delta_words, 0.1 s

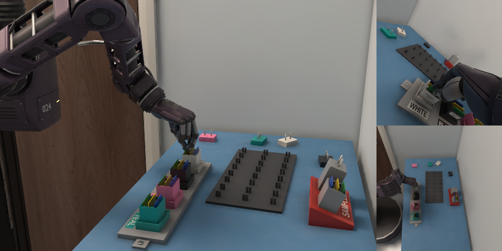R -8 332 924, 18 98 -3, 94 -18 -30, 0, tips 12 35 104, 20 42 106, 6 43 105, -8 35 48, -18 35 43. Base. Camera 400, 0 29 96, 100 2 0

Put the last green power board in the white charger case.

R down 2 tipaway 0t507539471i493477487m497478485r500500501l500500500 B500500500
